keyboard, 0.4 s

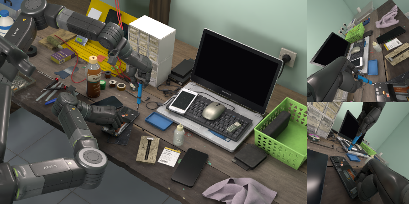R -51 1246 1375, 40 91 13, 90 -42 12, 0, tips 21 44 80, 17 48 125, 6 44 75, -10 40 66, -22 39 60. L 33 1120 1469, 5 100 5, -100 4 8, 3, tips 15 -34 124, 16 -58 126, 7 -45 62, -10 -43 56, -22 -42 51. Camera 1264, 4 63 77, 100 -7 0

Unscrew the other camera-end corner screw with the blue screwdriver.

L> d1 s2 e36 x3
